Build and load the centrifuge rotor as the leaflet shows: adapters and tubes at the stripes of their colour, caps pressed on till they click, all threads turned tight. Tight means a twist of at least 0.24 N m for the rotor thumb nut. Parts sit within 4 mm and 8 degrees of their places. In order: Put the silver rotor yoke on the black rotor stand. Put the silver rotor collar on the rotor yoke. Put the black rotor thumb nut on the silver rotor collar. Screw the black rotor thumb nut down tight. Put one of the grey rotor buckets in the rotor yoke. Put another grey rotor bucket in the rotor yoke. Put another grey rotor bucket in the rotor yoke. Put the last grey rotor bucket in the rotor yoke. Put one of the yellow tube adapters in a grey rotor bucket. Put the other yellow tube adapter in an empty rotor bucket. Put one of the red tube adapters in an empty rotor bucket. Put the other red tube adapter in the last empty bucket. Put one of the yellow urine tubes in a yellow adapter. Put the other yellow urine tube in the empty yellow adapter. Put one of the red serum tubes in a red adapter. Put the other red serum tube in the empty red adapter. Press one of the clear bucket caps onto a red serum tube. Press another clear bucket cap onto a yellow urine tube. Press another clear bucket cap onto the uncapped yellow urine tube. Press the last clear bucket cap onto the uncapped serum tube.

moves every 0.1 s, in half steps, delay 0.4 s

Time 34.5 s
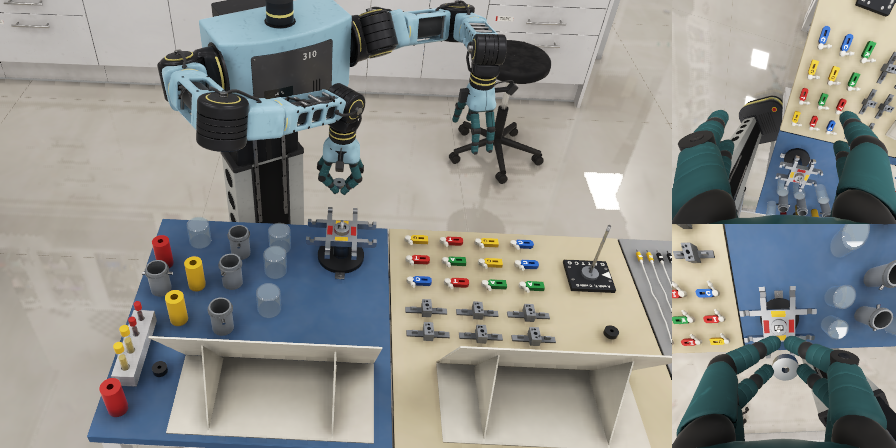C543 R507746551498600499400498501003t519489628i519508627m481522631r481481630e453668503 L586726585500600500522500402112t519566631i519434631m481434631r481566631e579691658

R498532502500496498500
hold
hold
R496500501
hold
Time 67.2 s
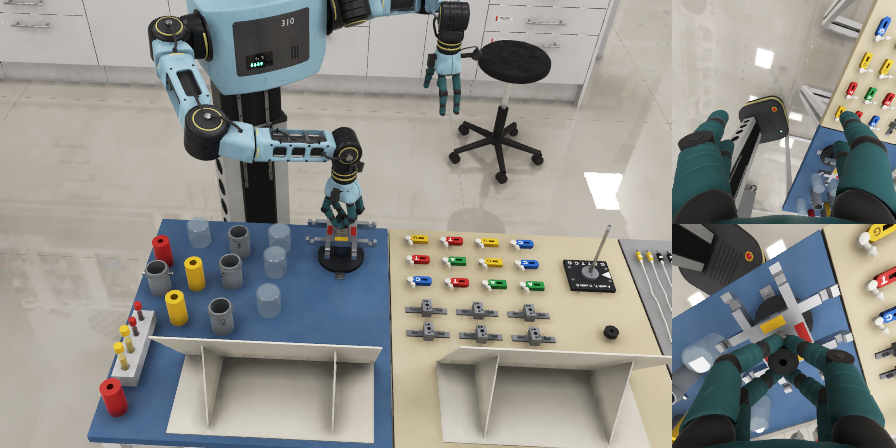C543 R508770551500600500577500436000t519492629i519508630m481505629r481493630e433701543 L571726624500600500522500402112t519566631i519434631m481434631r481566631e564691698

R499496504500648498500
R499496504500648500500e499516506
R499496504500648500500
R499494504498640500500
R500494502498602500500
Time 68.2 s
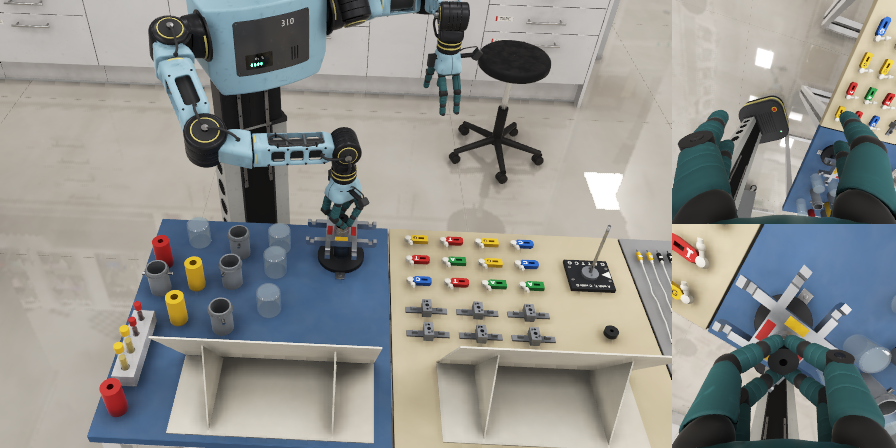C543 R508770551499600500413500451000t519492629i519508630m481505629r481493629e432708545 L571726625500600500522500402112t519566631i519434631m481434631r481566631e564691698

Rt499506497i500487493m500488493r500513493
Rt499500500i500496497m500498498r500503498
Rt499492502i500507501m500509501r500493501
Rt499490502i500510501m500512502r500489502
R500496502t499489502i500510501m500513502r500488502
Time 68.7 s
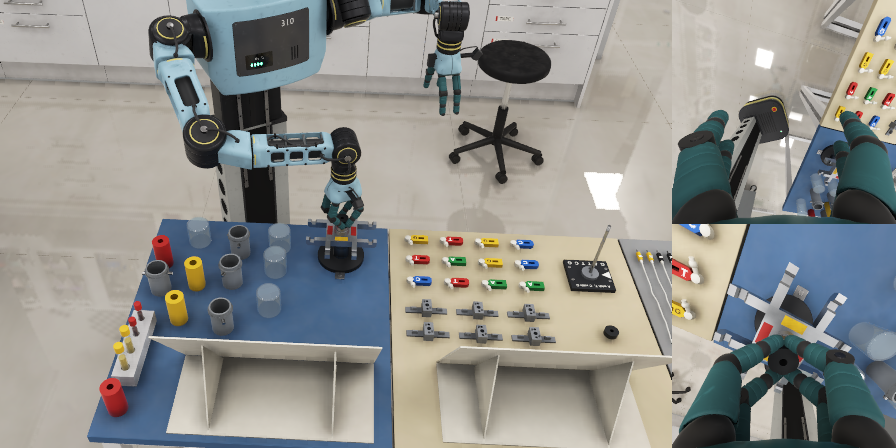C543 R508770551500600500410500456000t520492629i519509630m481506629r481493629e431708545 L571726625500600500522500402112t519566631i519434631m481434631r481566631e564691698

Rt499492501i500508500m500511501
Rt500497500i500505500r500496500
Rt500501500i500501500m500501500r500499500
Rt500502500i500499500m500498500
Ri500498500
R498498502500476500500
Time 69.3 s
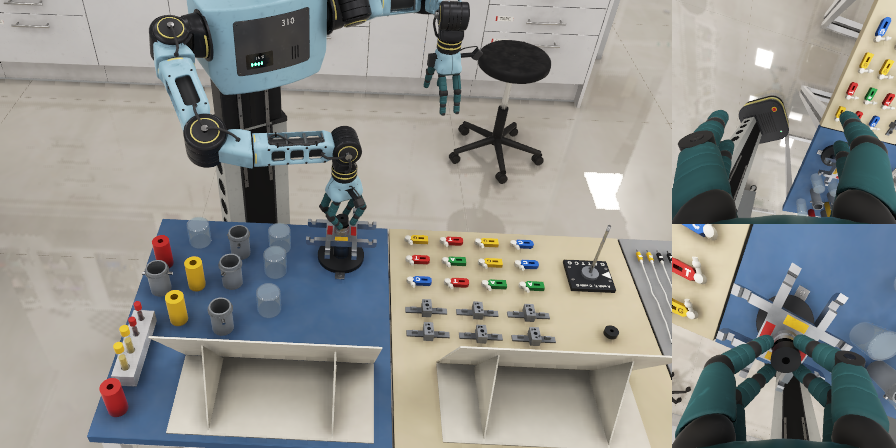C543 R508769551500600500411500455024t518480631i519519631m481520631r481481631e432708545 L571726625500600500522500402112t519566631i519434631m481434631r481566631e564691698

R496498501500432500500e505484495
R496498501500390500500
R496498499500366500500
R498498500500356500500
R498498500500354500500e505478495
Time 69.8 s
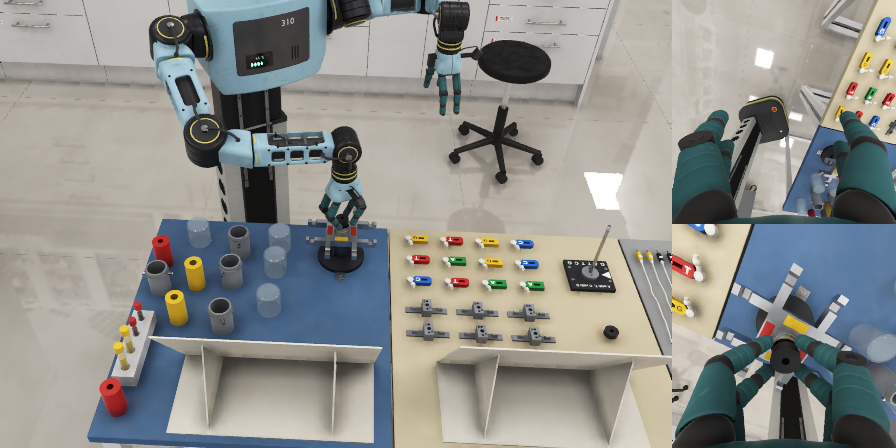C543 R508769551500600500416500445021t518482631i519519631m481519631r481481631e432707545 L571726625500600500522500402112t519566631i519434631m481434631r481566631e564691698

R498498502500354500500
R498498502500354498500
R498500502500352500500
R498500502500352500500e505480495
R498498500500352500500
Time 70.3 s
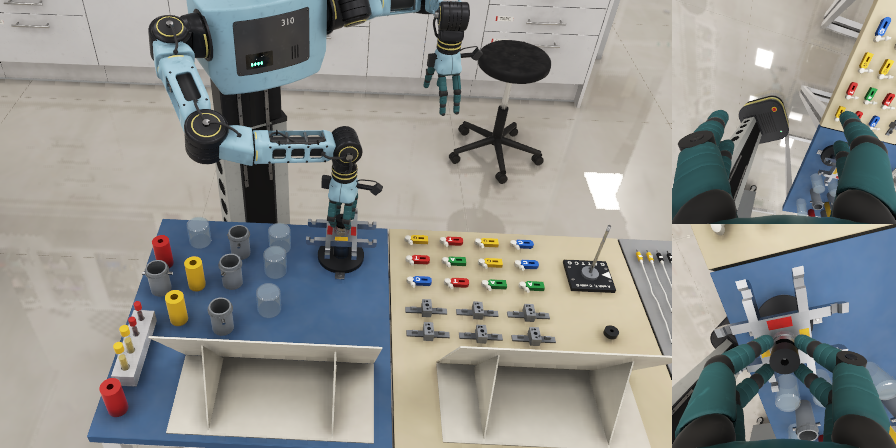C543 R508769551500600500498500400021t518482631i519519631m481519631r481481631e432703543 L571726625500600500522500402112t519566631i519434631m481434631r481566631e564691698

R496498499500354500500
R498498500500354500500
R496498501500354500500
R498498502500352500500e506486499
R498498502500352500500
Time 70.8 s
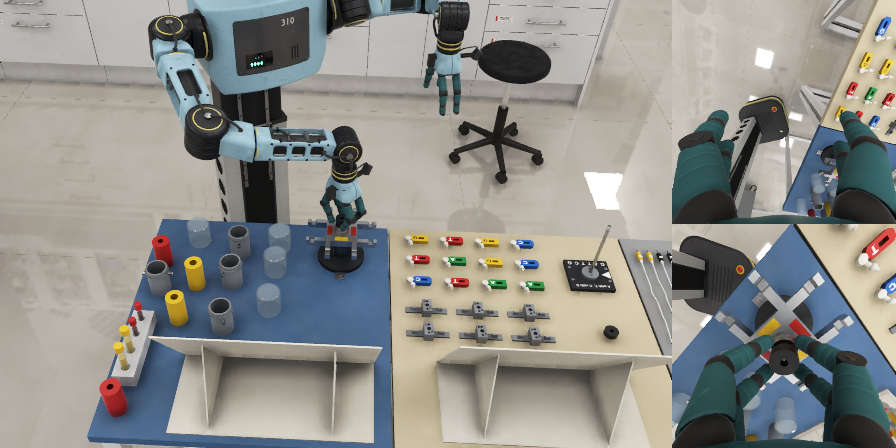C543 R508769551500600500589500455021t518482631i519519631m481519631r481481631e433700542 L571726625500600500522500402112t519566631i519434631m481434631r481566631e564691698

R498500500500352500500
R498500502500354500500e506486499
R496500501500354500500
R498498502500354500500
R498498500500352500500
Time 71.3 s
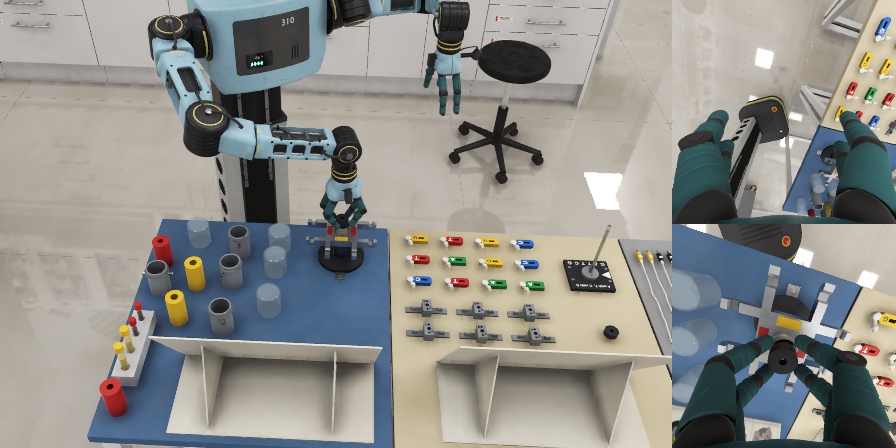C543 R508769551500600500590500544021t518482631i519519631m481519631r481481631e433697542 L571726625500600500522500402112t519566631i519434631m481434631r481566631e564691698

R498498502500352500500e508486499
R496498501498352500500
R496498501498352500500
R498498502498354500500
R498500502500354500500
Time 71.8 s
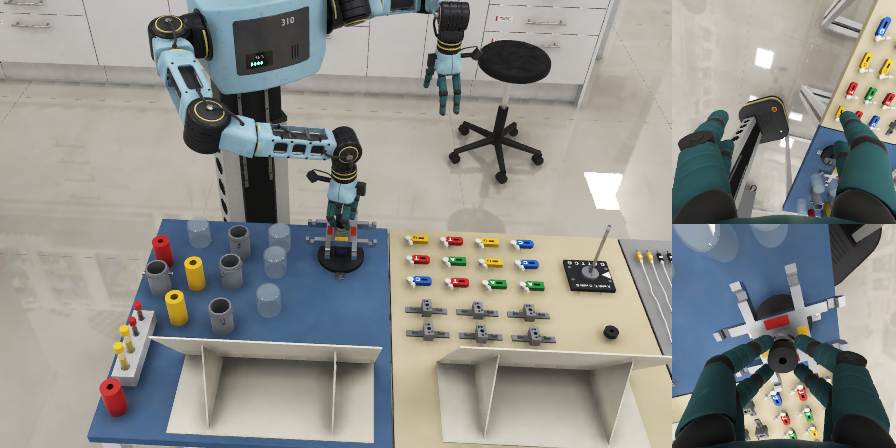C543 R508769551500600501510499600021t518482631i519519631m481519631r481481631e434695542 L571726625500600500522500402112t519566631i519434631m481434631r481566631e564691698

R498498500500354500500e506490501
R498498500500352500500
R496498499500376500500
R496500501500420500500
hold
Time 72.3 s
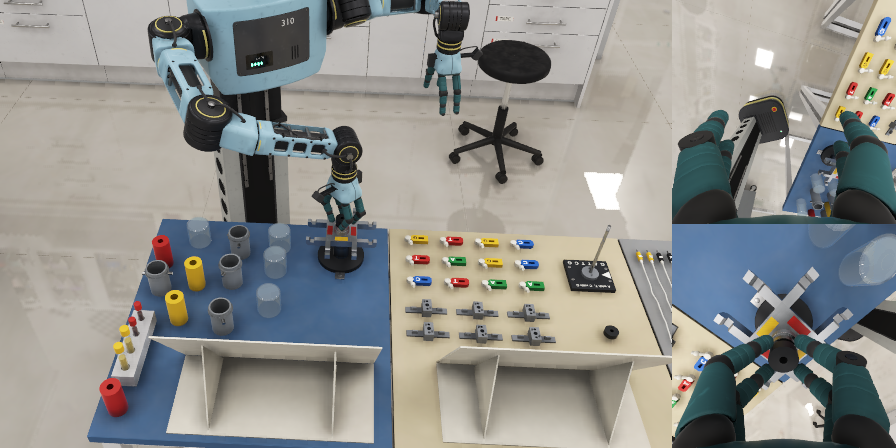C543 R508769551500600500414500552021t518482631i519519631m481519631r481481631e435694541 L571726625500600500522500402112t519566631i519434631m481434631r481566631e564691698

hold
hold
hold
Rt500505500i500496500m500495500r500505500
hold
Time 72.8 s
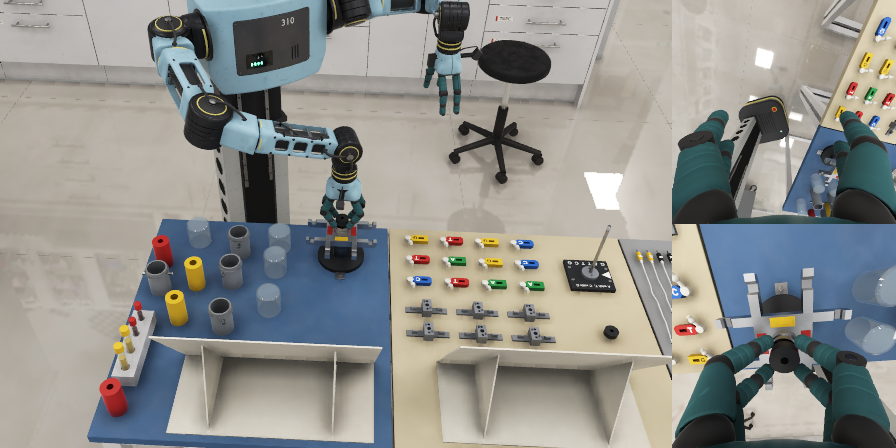C543 R508769551500600500400500509021t518482631i519519631m481519631r481481631e435693541 L571726625500600500522500402112t519566631i519434631m481434631r481566631e564691698

Rt500505500i500496500m500495500r500505500
Rt500505500i500496500m500495500r500505500
Rt500506500i500496500m500495500r500505500
Rt500500499i500496500m500495500r500505500
Rt500499499i500501500m500500499r500505500
Ri500501500r500503500
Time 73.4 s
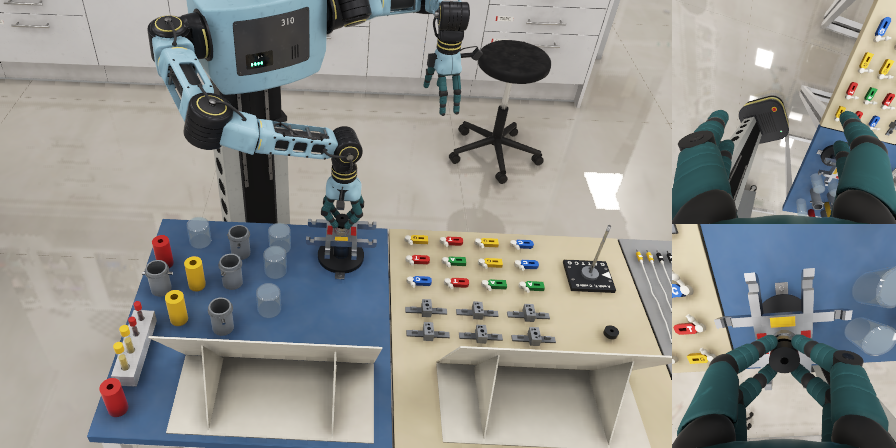C543 R508769551500600500400500509013t518486631i519515631m481514631r481486631e435693541 L571726625500600500522500402112t519566631i519434631m481434631r481566631e564691698

Rt500508498i500493497m500492497r500507497
Rt500512496i500486494m500486494r500512494
R498498502500508500500t500512496i500485494m500485494r500513493
R498498502500546500500m500487495
R496498499500590500500m500490496r500510495e502498500
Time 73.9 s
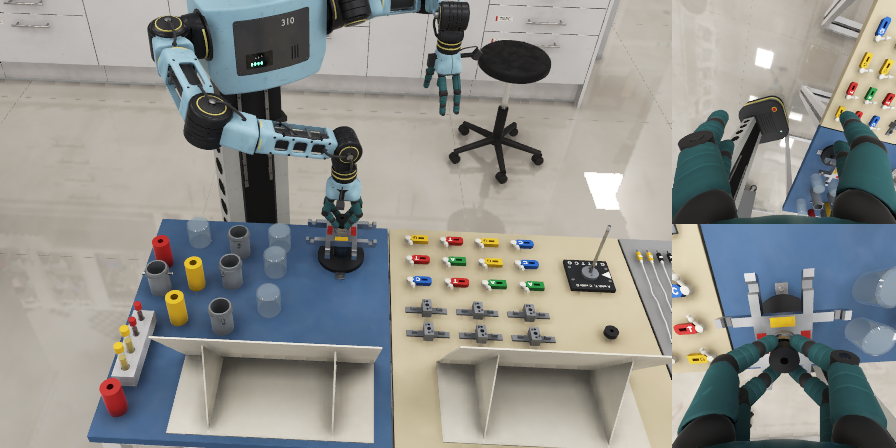C543 R508769551500600500400500509010t518487631i519514631m481512631r481490632e435693541 L571726625500600500522500402112t519566631i519434631m481434631r481566631e564691698

R496498501500624500500i500484493r500511495
R496498501500640500500t500512495i500482492m500491496r500512494
R496498501500646500500t500513494i500481491m500489495r500514493
R496498501500646500500t500514494m500488495r500515492
R495496503500648500500m500489495e500508502
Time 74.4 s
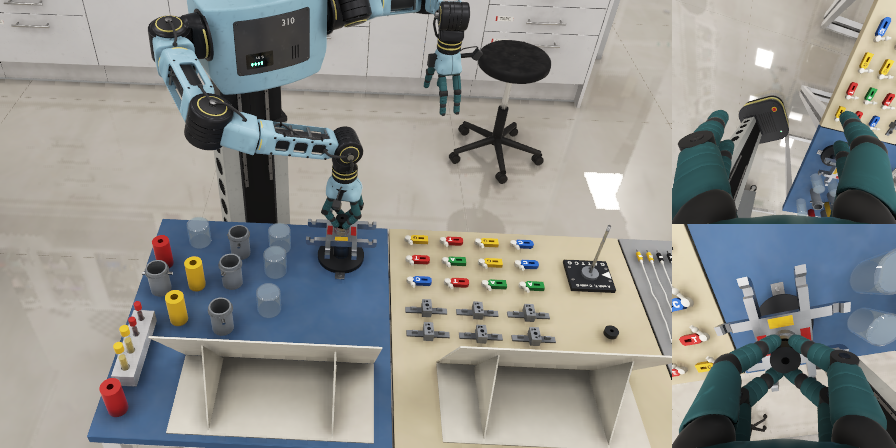C543 R508769551500600500411500545007t519490631i519512631m481506629r481493630e435693541 L571726625500600500522500402112t519566631i519434631m481434631r481566631e564691698

R495496503500648500500
R495496503500648500500
R498496502500648500500t499509495m500486492
R498496502500646500500e500508502
R498496502500646500500
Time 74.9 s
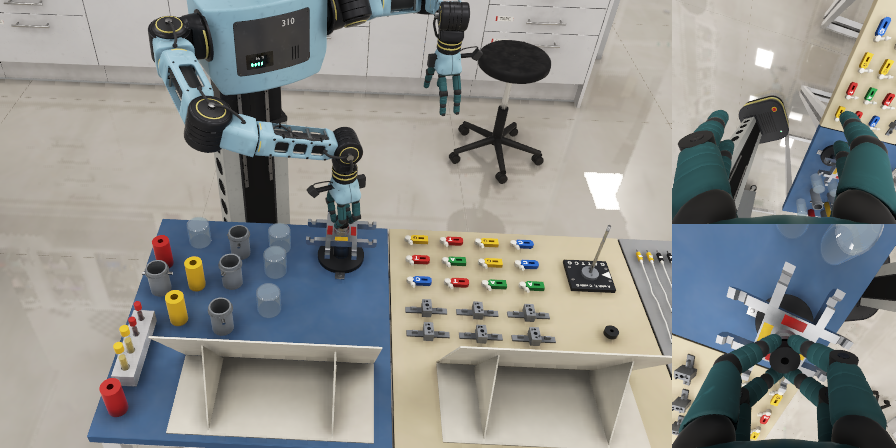C543 R508769551500600500491500600000t520494629i519509630m481506629r481493630e434695541 L571726624500600500522500402112t519566631i519434631m481434631r481566631e564691698

R497496504500646500500
R497496504500648500500e500508502
R497496504500648500500
R497496504500648500500
R497496504500648498500
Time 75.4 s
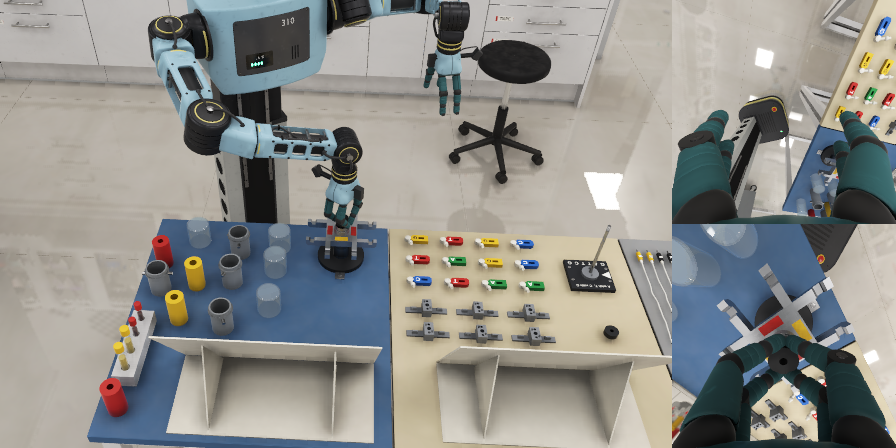C543 R508770551500600500574500568000t520494629i519509630m481505629r481493630e434697542 L571726625500600500522500402112t519566631i519434631m481434631r481566631e564691698

R497496504500648498500e497514504
R497496504500648498500
R497496504500648500500
R499496504500646500500e499512504
R499496504500646498500
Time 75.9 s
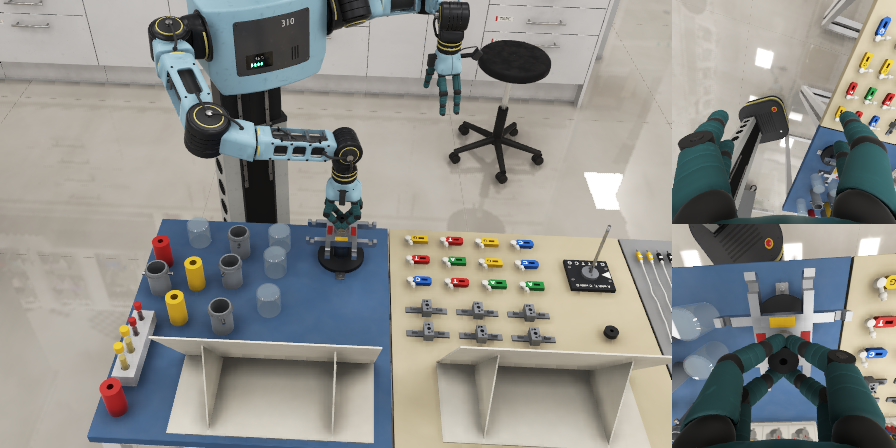C543 R508770551500600500596500472000t520494629i519509630m481505629r481493630e433700542 L571726624500600500522500402112t519566631i519434631m481434631r481566631e564691698

R499494504500646498500
R499494504500648498500
R499494504500648498500e499516506
R499494504500648500500
R500494502498648500500
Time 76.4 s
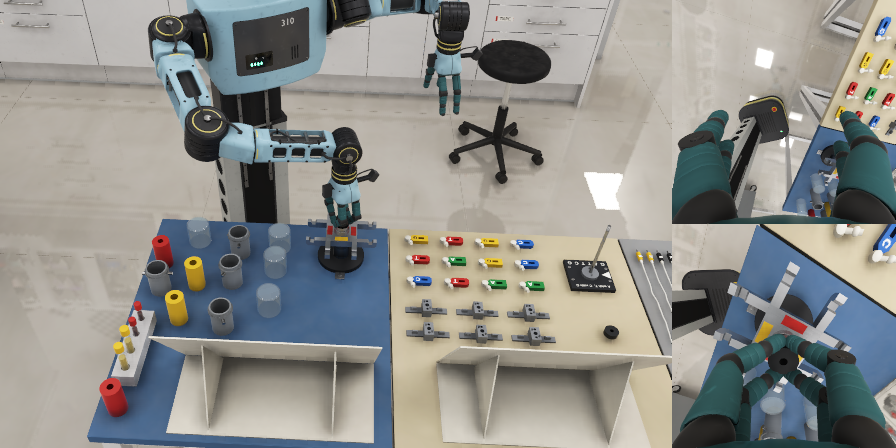C543 R508770551500600500516500401000t520495629i519509630m481505629r481493630e432703543 L571726625500600500522500402112t519566631i519434631m481434631r481566631e564691698

R500494502498640500500
R500494502498602498500e501510504
R500494502500558498500
hold
hold
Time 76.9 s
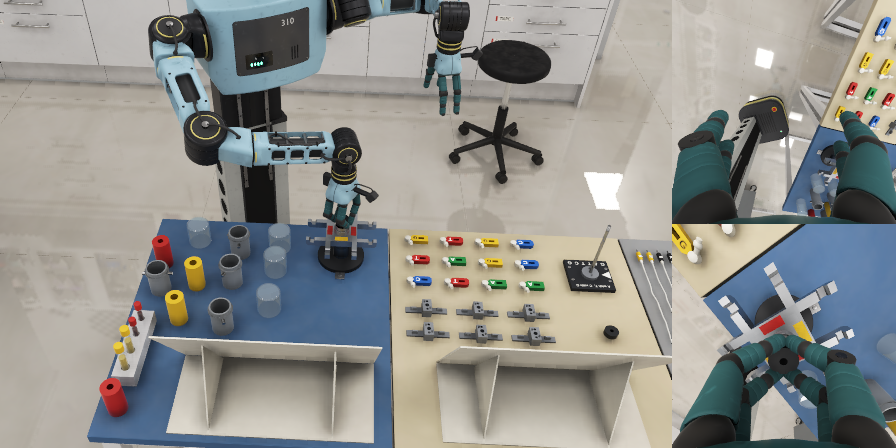C543 R508770551499600500431500427000t520495629i519509630m481505629r481493630e432707545 L571726625500600500522500402112t519566631i519434631m481434631r481566631e564691698

hold
hold
Rt499506497i500487493m500489494r500513493
Rt499498500i500496497m500498498r500504497
Rt499490502i500506500m500509501r500493500
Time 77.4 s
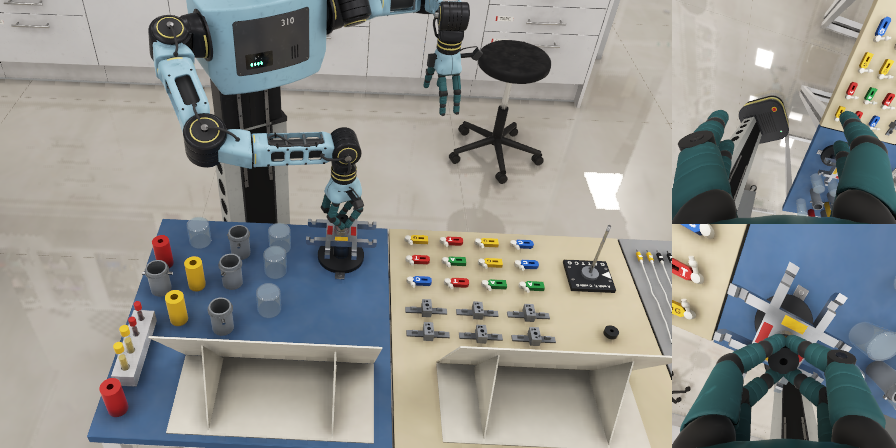C543 R508770551500600501410500456000t520495629i519509630m481506629r481493630e432707545 L571726625500600500522500402112t519566631i519434631m481434631r481566631e564691698

Rt499487502i500509501m500512502r500488501
Rt499487503i500510502m500513503r500488502
Rt499491502i500508502m500511502
Rt499498501i500504501r500497501
Rt499501500i500501500m500501500
Ri500499500
R498502502m500498500
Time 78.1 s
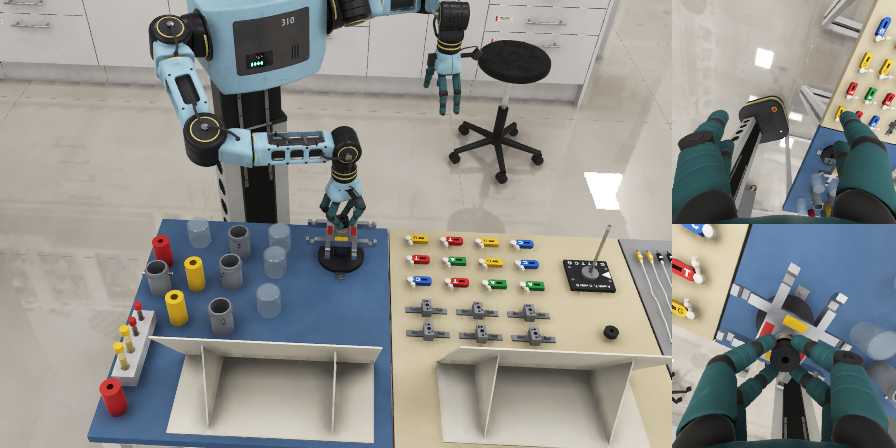C543 R508769551500600500410500456020t519481631i519518631m481517631r481483631e432707545 L571726625500600500522500402112t519566631i519434631m481434631r481566631e564691698

R498502502498476500500
R498500502498432500500
R498498502500390500500
R498498502500366500500
R498500500500356500500e505478493
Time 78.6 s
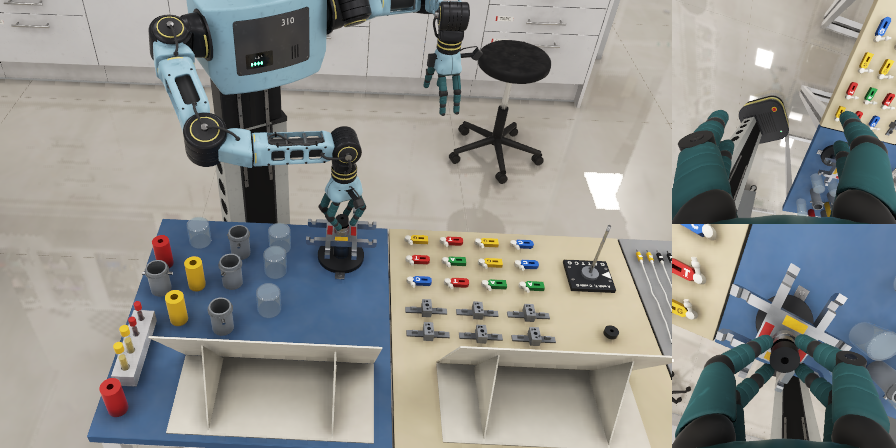C543 R508769551500600500413500450022t518481632i519519631m481519632r481481631e432707545 L571726625500600500522500402112t519566631i519434631m481434631r481566631e564691698

R498498500500354500500
R496498499500352500500
R496498501500352500500
R496500501500352500500e505480495
R498498502500354500500
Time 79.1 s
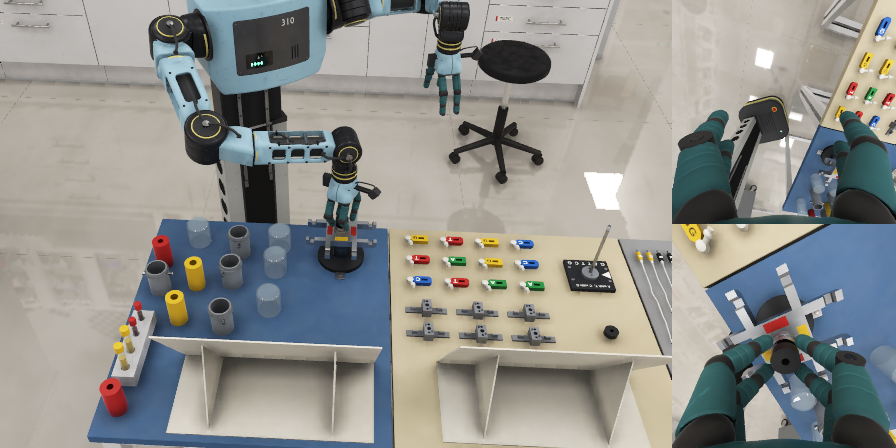C543 R508769551500600500477500403022t518481632i519519631m481519632r481481631e432704544 L571726625500600500522500402112t519566631i519434631m481434631r481566631e564691698

R498498500500354500500
R498498502500354500500
R498498500500352500500
R498498502500352500500e507482497
R498500500500352500500
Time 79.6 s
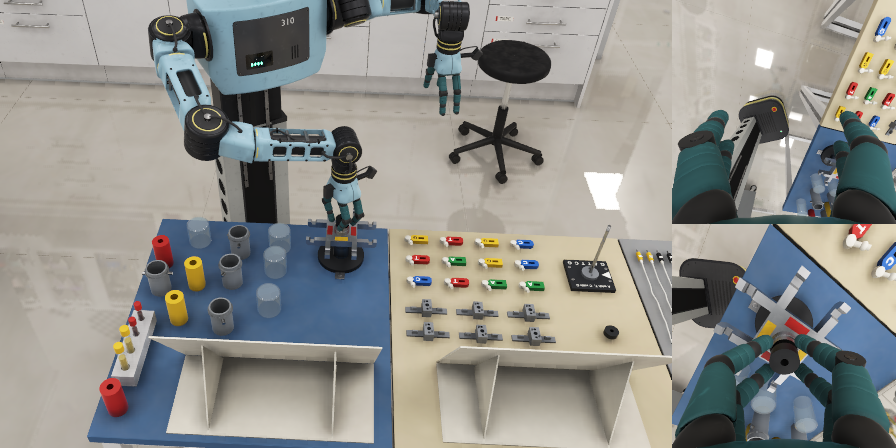C543 R508769551500600500571500430022t518481632i519519631m481519632r481481631e433700542 L571726625500600500522500402112t519566631i519434631m481434631r481566631e564691698

R498500502500352500500
R496498501500354500500
R496498501500354502500
R498498500500354500500e508484499
R498498500500352500500
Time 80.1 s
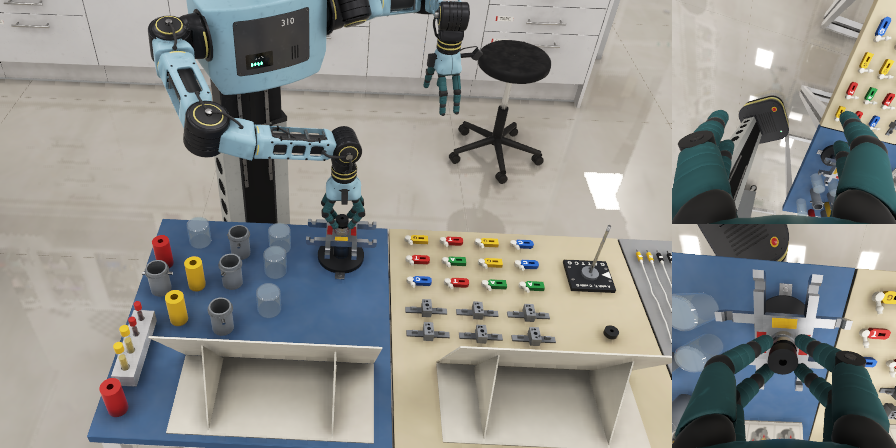C543 R508769551500600500597500525022t518481632i519519631m481519632r481481631e433697542 L571726625500600500522500402112t519566631i519434631m481434631r481566631e564691698

R498498502500352500500
R498498502500352500500
R498498502498352500500
R498500502500352500500e506488501
R496500501500352500500
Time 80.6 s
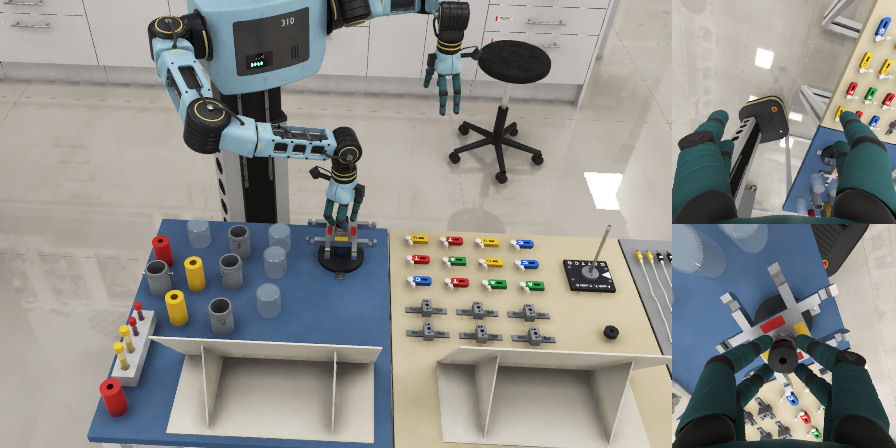C543 R508769551500600500529500596022t518481632i519519631m481519632r481481631e434695541 L571726625500600500522500402112t519566631i519434631m481434631r481566631e564691698

R496500501500354500500
R498498500500354500500
R498498500498354500500e504492501
R498498500500376500500
R496498501500420498500
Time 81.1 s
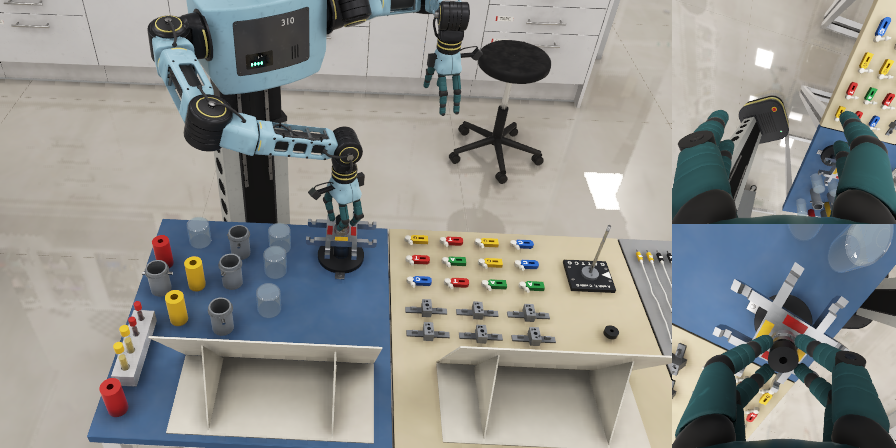C543 R508769551500600500433500575022t518481632i519519631m481519632r481481631e435693541 L571726625500600500522500402112t519566631i519434631m481434631r481566631e564691698

hold
hold
hold
hold
Rt500506500i500494500m500494500r500506500
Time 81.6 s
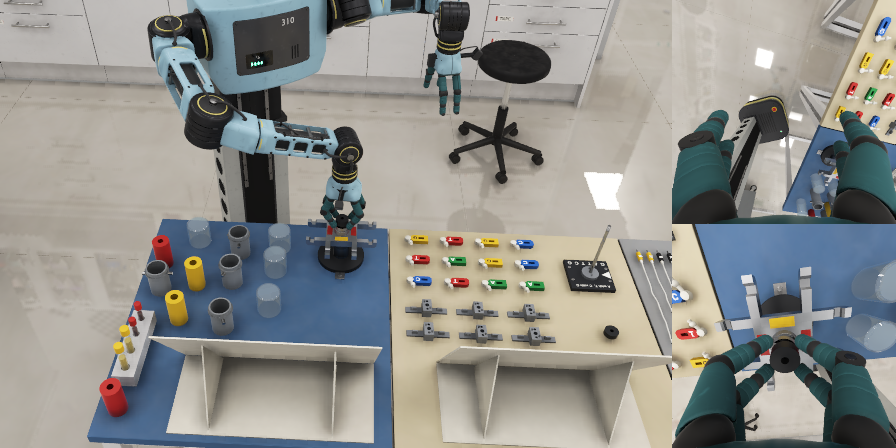C543 R508769551500600500400500510022t518481632i519519631m481519632r481481631e435692541 L571726625500600500522500402112t519566631i519434631m481434631r481566631e564691698

hold
Rt500506500i500494500m500494500r500506500
Rt500506500i500494500m500494500r500506500
Rt500502499i500499499m500494499r500506499
Ri500499499m500494499r500506499
R498500502t500503499i500497499m500497499r500502499
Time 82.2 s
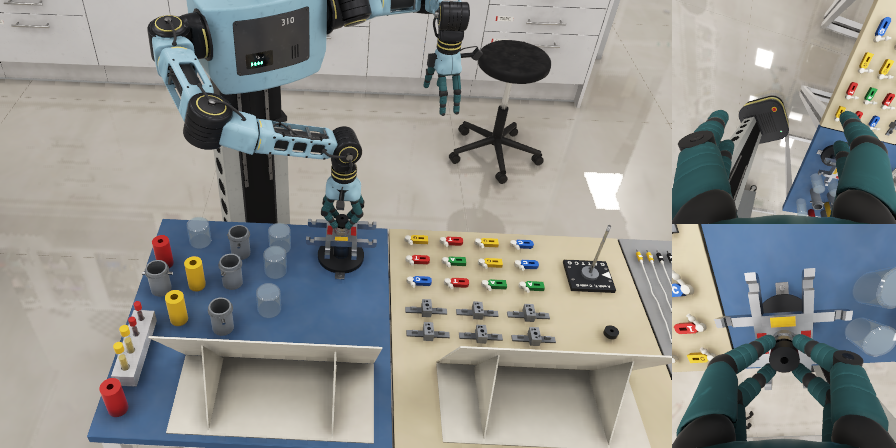C543 R508769551500600500400500509013t518486632i519515632m481515632r481485631e435692541 L571726625500600500522500402112t519566631i519434631m481434631r481566631e564691698

Rt500509497i500489496m500491496r500508496
Rt500512496i500483494m500486494r500513494
Ri500484493m500485493r500513494
R498498502500506500500t500511495i500484493
R498498500500544500500
R498498500500590500500t500511495m500490495r500511495e502498500
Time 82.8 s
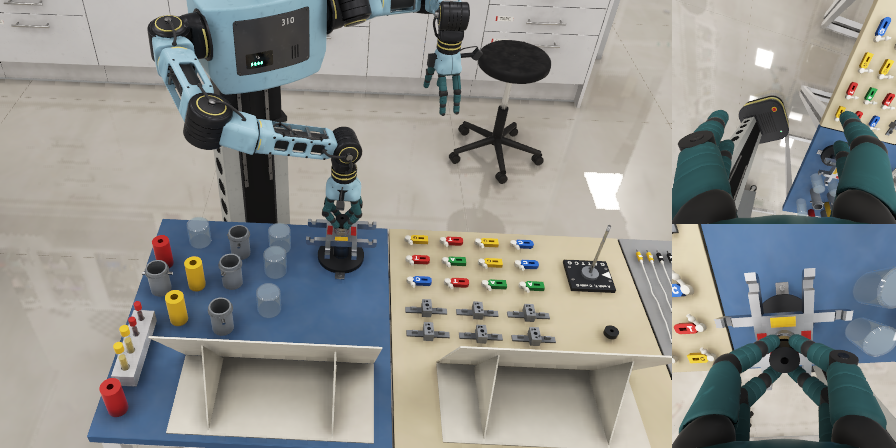C543 R508769551500600500400500509007t519489631i519512631m481510631r481492630e435693541 L571726625500600500522500402112t519566631i519434631m481434631r481566631e564691698

R496498499500626500500i500483493r500511495
R496498501500640500500t499512495i500481492m500489495r500513494
R496498501500646500500t499514494i500480490m500487493r500515492
R496498501500646500500i500479490
R496498501500648500500e502508502
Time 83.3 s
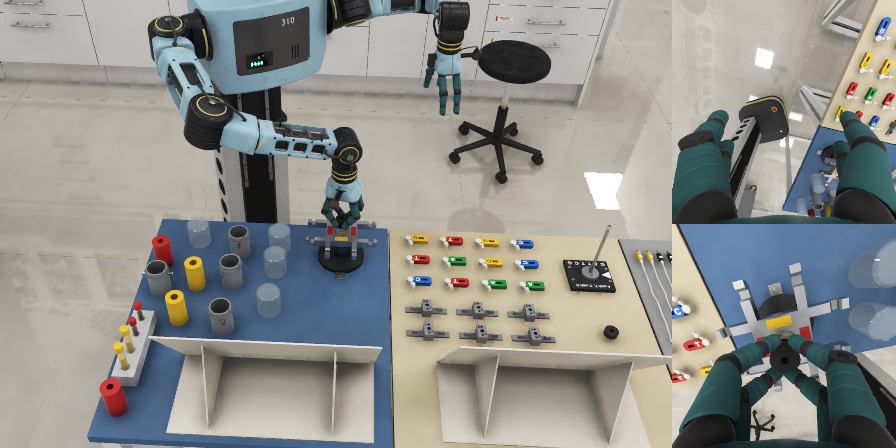C543 R508769551500600500410500544006t519490631i519512631m481506630r481493630e435693541 L571726625500600500522500402112t519566631i519434631m481434631r481566631e564691698

R495498503500648500500m500488494
R495498503500648500500
R497498504500648500500
R497498504500648500500e500506502
R497496506500648498500
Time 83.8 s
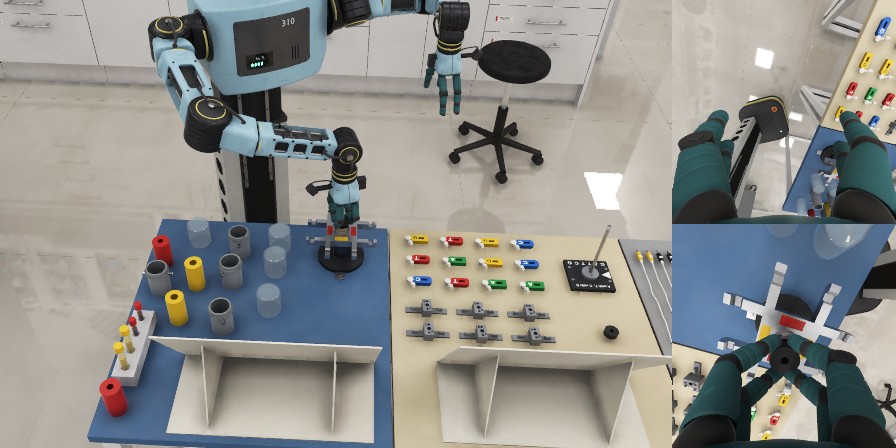C543 R508770551500600500491500600005t519490631i519511631m481506629r481493630e434694541 L571726625500600500522500402112t519566631i519434631m481434631r481566631e564691698

R497496506500646498500
R497496506500646498500
R499498506500646498500
R499496506500648498500e499512504
R499496506500648500500
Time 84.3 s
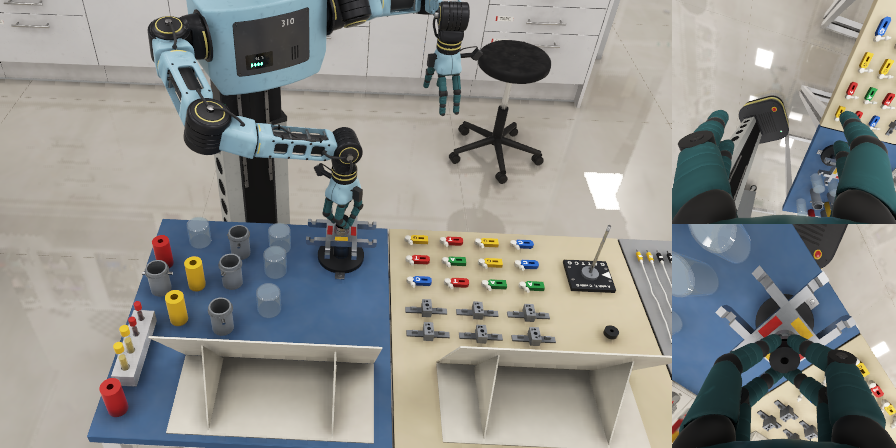C543 R508770551500600500580500560005t519490631i519511631m481506629r481493630e434696542 L571726624500600500522500402112t519566631i519434631m481434631r481566631e564691698

R499496504500648500500
R501496504500648498500e499514504
R501496504500646498500m501489495r501515493
R501496504500646498500
R502496502500646500500e499512504
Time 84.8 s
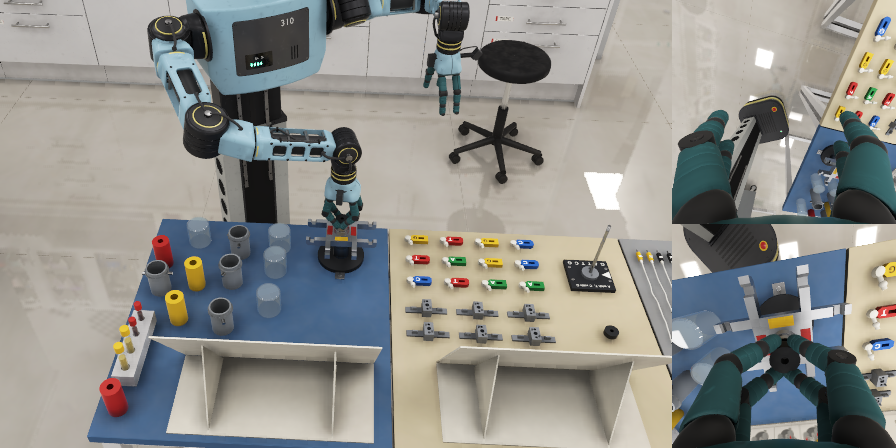C543 R507770551499600500593501463005t519490631i519511631m481506630r481493630e433699542 L571726625500600500522500402112t519566631i519434631m481434631r481566631e564691698

R502496502500648500500
R502496502498648500500i501479489m501488494r501514492
R500496502498648500500t499510495i500482491m500484492r500515492
R500496502498648498500e499516506
R500496502498648498500
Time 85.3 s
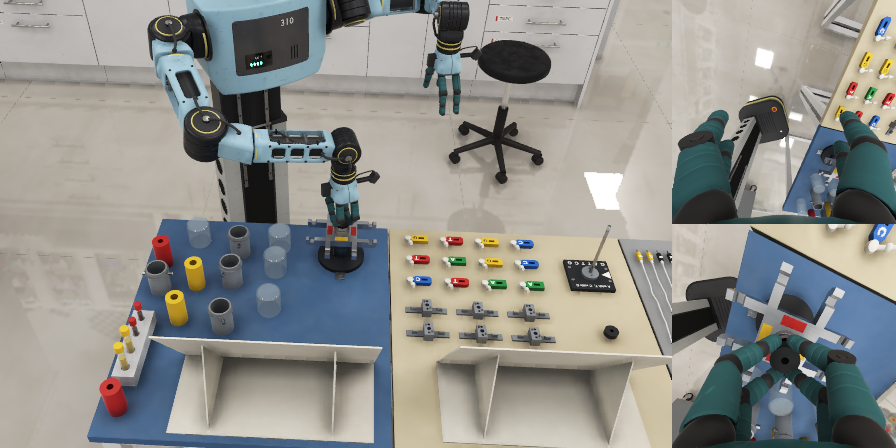C543 R508770551500600501517501401000t519493630i519509631m481506630r481494630e433702543 L571726625500600500522500402112t519566631i519434631m481434631r481566631e564691698

R500496502500640498500
R500496502500602500500
R500496502500558500500
hold
hold
